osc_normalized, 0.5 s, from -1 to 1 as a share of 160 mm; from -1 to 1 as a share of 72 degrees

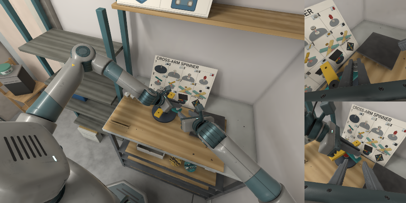R 586 -182 227, 62 49 -62, 62 -79 0, 46. L 679 -119 160, 62 -46 -63, -60 -80 -1, 12. Camera 119 -234 851, 56 29 -77, 48 -88 2

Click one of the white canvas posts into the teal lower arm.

[-0.004, -0.001, 0.002, 0.000, 0.000, 0.000, 0.29, -0.007, -0.020, -0.111, 0.033, -0.003, -0.001, 1.00]
